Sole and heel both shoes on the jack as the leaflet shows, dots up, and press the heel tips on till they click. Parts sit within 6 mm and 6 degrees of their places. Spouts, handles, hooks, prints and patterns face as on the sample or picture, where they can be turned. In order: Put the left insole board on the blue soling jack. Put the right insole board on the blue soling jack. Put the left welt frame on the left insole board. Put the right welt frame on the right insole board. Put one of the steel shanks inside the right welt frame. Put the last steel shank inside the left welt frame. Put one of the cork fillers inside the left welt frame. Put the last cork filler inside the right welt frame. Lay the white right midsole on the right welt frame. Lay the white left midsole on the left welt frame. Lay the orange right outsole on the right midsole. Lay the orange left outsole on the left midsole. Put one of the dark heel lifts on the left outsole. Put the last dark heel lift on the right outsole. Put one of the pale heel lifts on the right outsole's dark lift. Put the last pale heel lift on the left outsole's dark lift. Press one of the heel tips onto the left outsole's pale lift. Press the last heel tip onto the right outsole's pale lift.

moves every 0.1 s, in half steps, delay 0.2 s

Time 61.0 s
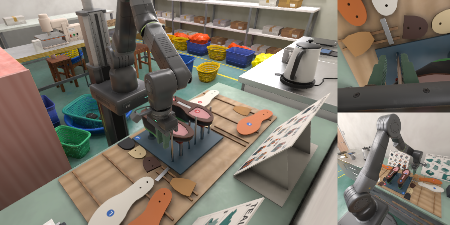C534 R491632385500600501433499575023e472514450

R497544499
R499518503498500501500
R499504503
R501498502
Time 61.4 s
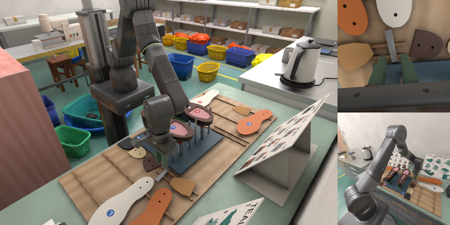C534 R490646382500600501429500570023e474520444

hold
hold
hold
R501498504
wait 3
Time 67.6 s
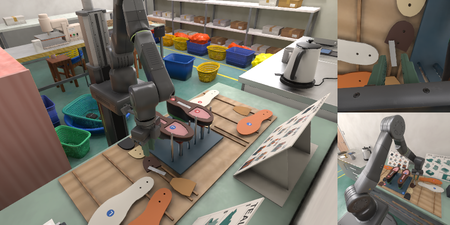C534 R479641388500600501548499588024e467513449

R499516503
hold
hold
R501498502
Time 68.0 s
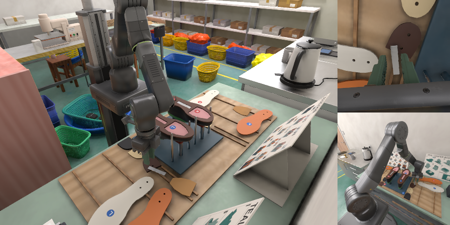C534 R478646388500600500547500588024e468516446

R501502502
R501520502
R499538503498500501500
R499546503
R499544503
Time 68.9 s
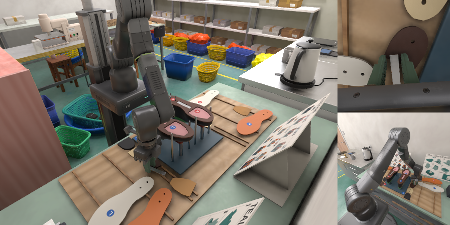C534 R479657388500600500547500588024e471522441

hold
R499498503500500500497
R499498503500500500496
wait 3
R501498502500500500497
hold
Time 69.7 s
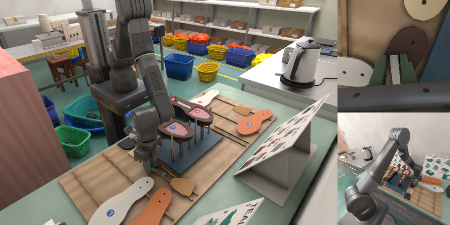C534 R478657388500600500547500588020e471522441

R501498502500500500497
hold
R499498503500500500497
hold
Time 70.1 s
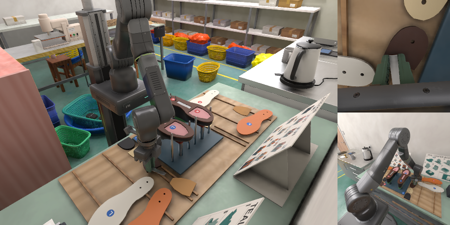C534 R478657388500600500547500588014e471523441

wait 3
R501482502
R501462502
R499430503
R500402506
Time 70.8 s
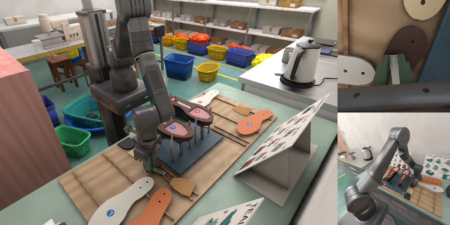C534 R479654388500600500547500588014e470520442

R501384514500502500500
R502382527500506500500
R505400545500510500500
R507424568500514500500
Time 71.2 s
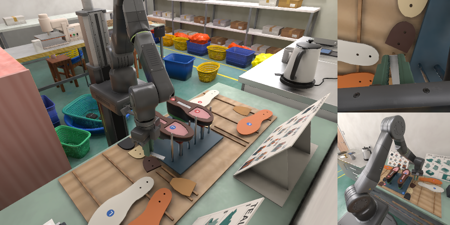C534 R479631391500600500549500587014e465507455

R509452595500520500500
R512472618500524500500
R513492622500524500500
R511504610502522499500
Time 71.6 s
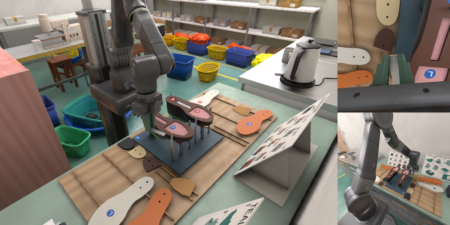C534 R481620409500600499561501580014e462495472

R507510579502518499500
R504512548502510499500
R502508521500504500500
R500502506
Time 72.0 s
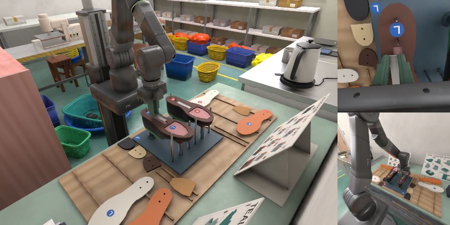C534 R483621427500600500570500571014e461491482

hold
R500498500502500499500
hold
R498500501500500500500
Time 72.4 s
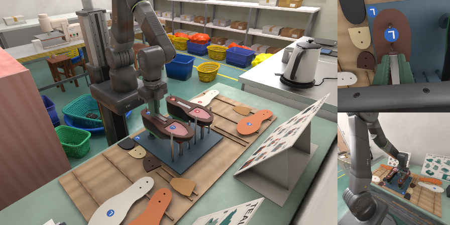C534 R483622428500600500571500571014e461491482

R499500503
hold
hold
R500506500
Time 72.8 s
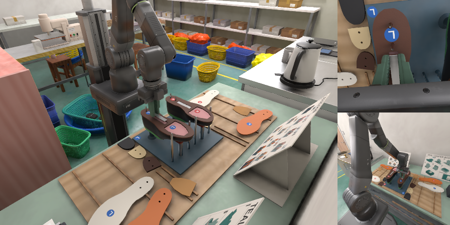C534 R483622428500600500571500571014e461491482

R500514500
R499514503
R499508503
hold
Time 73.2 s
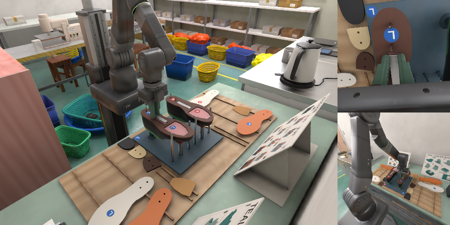C534 R483624427500600500571500571014e463492480

hold
R498500501500500500509
hold
hold
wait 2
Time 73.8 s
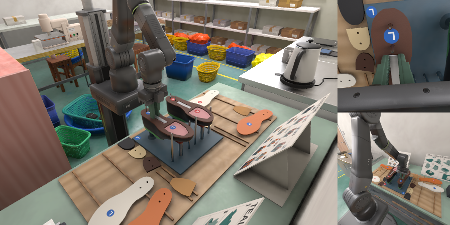C534 R483624428500600500571500571018e463492480

hold
R501500502
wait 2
R499488498500502500540
R503472492500506500540
R509458475501516502540
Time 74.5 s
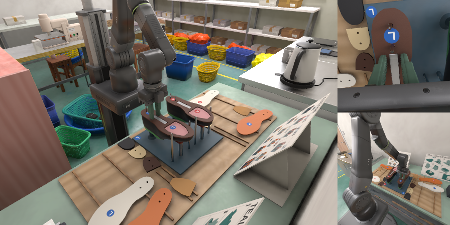C534 R483624427500600500571500570023e462492481

R519452454501530502540
R529458426503546501540
R537470408505556502523
R542486400505560502500
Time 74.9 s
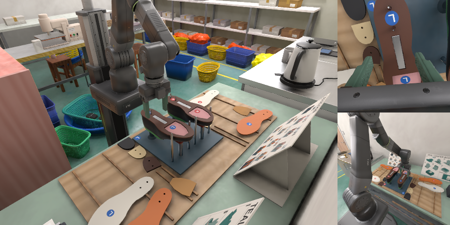C534 R487614418499600501584500554093e462492479

R542498400505562502500
R541512402504562500500
R541526402503562501500
R540540405502560499500
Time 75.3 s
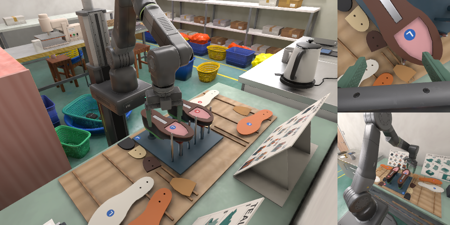C534 R496614396499600506599500511095e469503463

R540554409504558499500
R533570420504550499500
R530584433501542497500
R520590453499530498500
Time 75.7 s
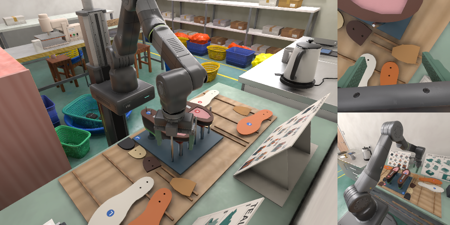C534 R504625376502600510595501469095e477520446

R512588472499520498500
R506568489
R501542497
R501516502
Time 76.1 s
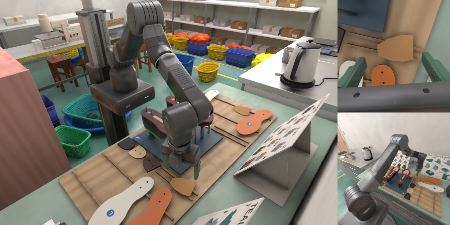C534 R508644368504599510589501454095e481534437

R501504502500500500500
hold
hold
R494518496489500504500
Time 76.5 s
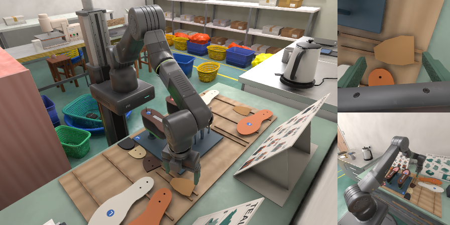C534 R508646368505599510589500454095e481535436

R492540490482500509500
R495550493486500508500
R499544496493500503500
R498530501
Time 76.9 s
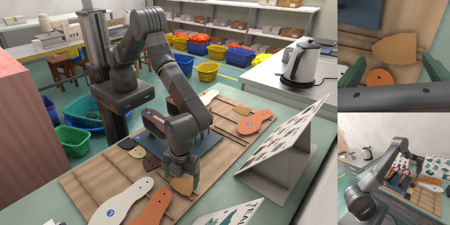C534 R507653366500600501589500454095e483538436

R499514503
hold
hold
hold
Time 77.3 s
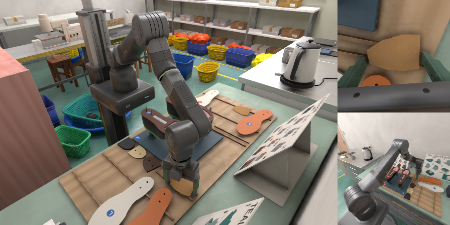C534 R507657366500600500589500454095e484540435

R499498503500500500497
R499498503500500500496
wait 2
R501498502500500500497
hold
R501498502498500501497
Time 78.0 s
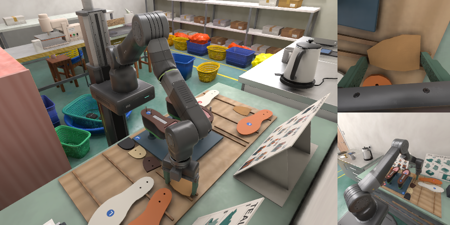C534 R506657366500600500589500454088e484540435

hold
R499498503500500500497
hold
hold
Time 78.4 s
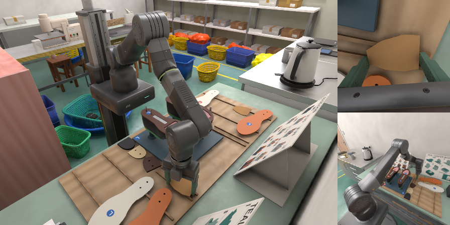C534 R507657366500600500589500454085e484540435

hold
R501484502
R500464504500498500500
R500434506500490500500
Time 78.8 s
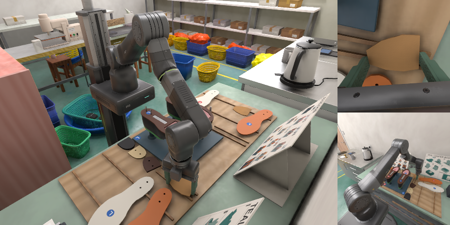C534 R506657366500600500589500454084e484539435

R501412513500480500500
R500398522500462500500
R500398532500444500500
R499410537500434500500
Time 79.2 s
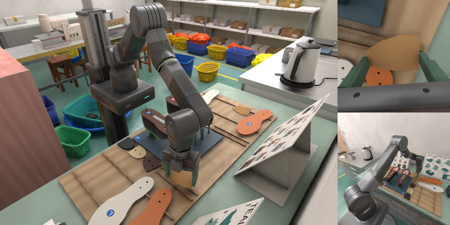C534 R507642368500600500593500464084e481528441

R500426539500428500500
R500442539500426500500
R501452540500424500500
R500460543501424502500
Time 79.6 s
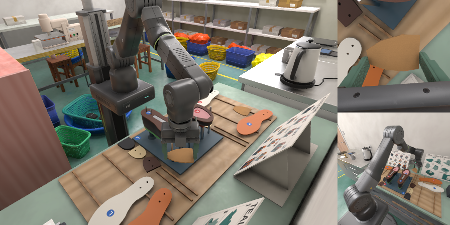C534 R507625375500600500599500513084e478516451

R499466541501424502500
R500472539500426500500
R501476540500426500500
R499480541500424500500
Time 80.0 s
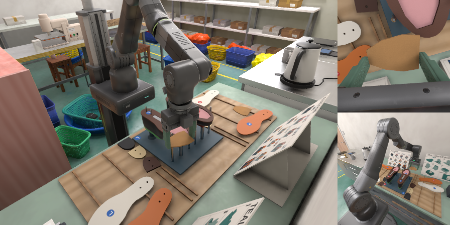C534 R507617384500600500577500564084e476509458

R499484541500424500500
R500488539500424500500
R501492540500424500500
R501496540501426502500
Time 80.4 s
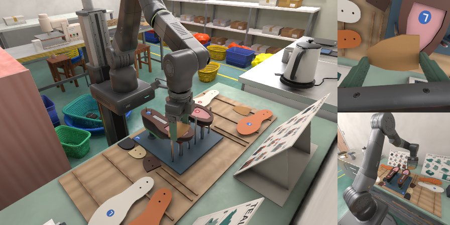C534 R507613392500600500531500595084e474504464

R499500541500426500500
R501504540500424500500
R498508539500426500500
R499514537500432500500
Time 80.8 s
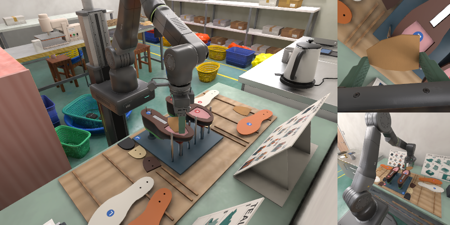C534 R507613400500600500476500597084e473501469

R500522532500440500500
R501526523500458500500
R499524513500478500500
R498514505500490500500
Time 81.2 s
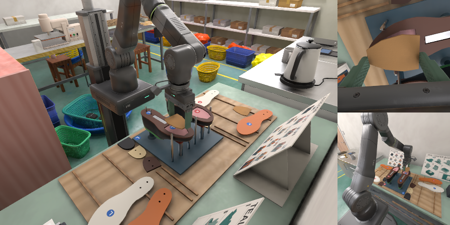C534 R507617407500600500434500575084e474500471

hold
hold
hold
hold
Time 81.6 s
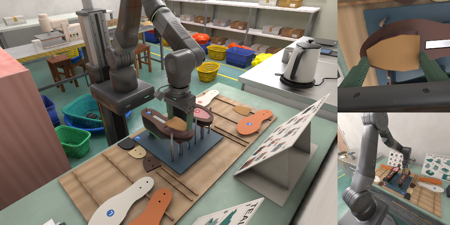C534 R507619408500600500429500570084e474500471

hold
hold
R498498501
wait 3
R498508501
R498518501
R499522503
R499518503
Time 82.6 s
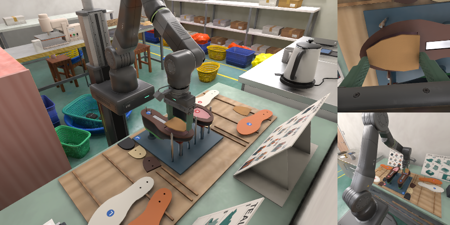C534 R507621408500600500429500570084e475501470

R499512503
R498508501
hold
hold
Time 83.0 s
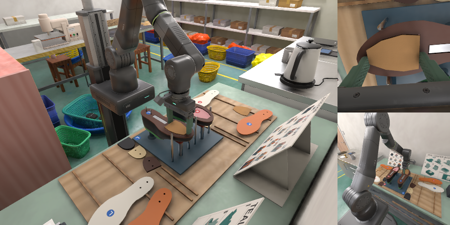C534 R507624408500600500429500570084e476502469

R499502503500500500509
hold
hold
hold
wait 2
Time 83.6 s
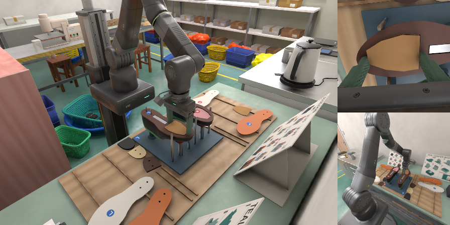C534 R507624408500600500429500570093e476503469

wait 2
R499488503
R500474504
R511468513499500498500
R525472525
R548482546501498497500
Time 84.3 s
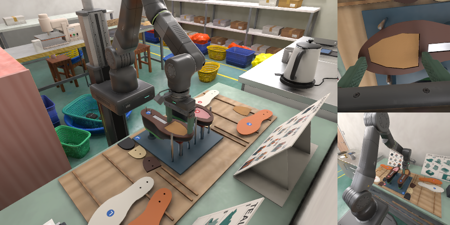C534 R507621408500600500429500570093e475501471

R569492566503496497500
R582498578503496497500
R588502584503496497500
R591506585505496496500
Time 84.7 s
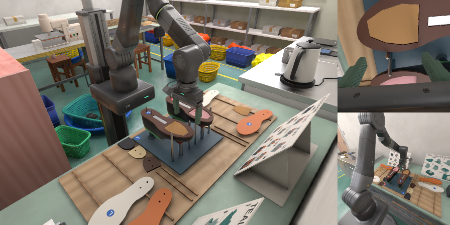C534 R519618419502600501428501569093e479499478

R591510585504496494500
R591512585502496495500
R591512585502496495500
R588514584505496496500
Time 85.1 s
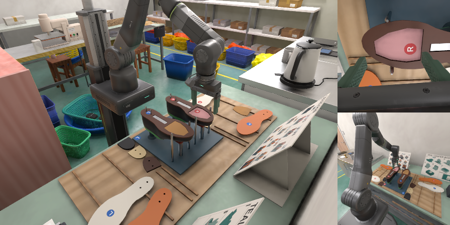C534 R539620437505600503426501567093e488501486

R588518584505496496500
R588520584504496494500
R588522584504496494500
R585526581505496496500
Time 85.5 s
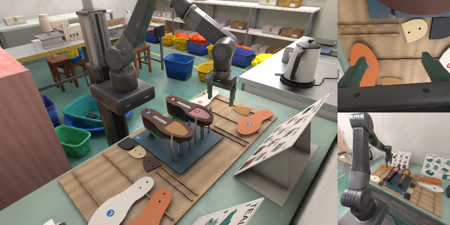C534 R558624455507600506424501565093e498506493

R585534581505496496500
R584542579
R578548575502496495500
R564558561502496495500
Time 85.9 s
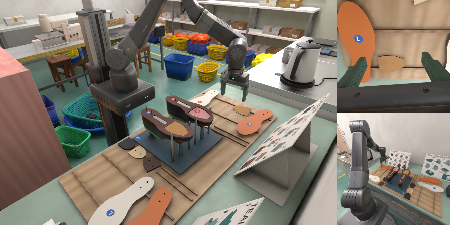C534 R577631472509599509422501563093e510514500

R550562545503498497500
R530552527
R511536511501500497500
R499516503
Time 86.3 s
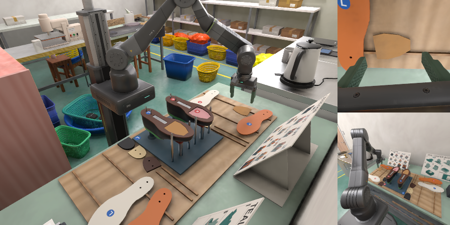C534 R591643484510599511421502561093e520525504

R496504501
hold
hold
R497498499
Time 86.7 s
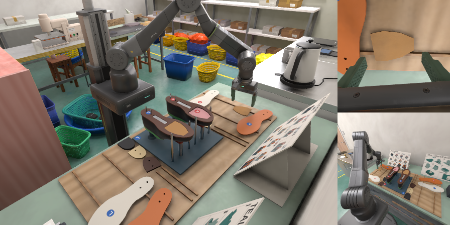C534 R592647485511599511421502561093e521526504

hold
R497498497
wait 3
R497518499
R499538496500498500500
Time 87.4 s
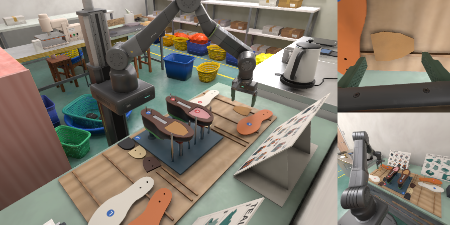C534 R592647485511599511421502561093e521526504

R499548498
R499544498
R498530501
R497514499
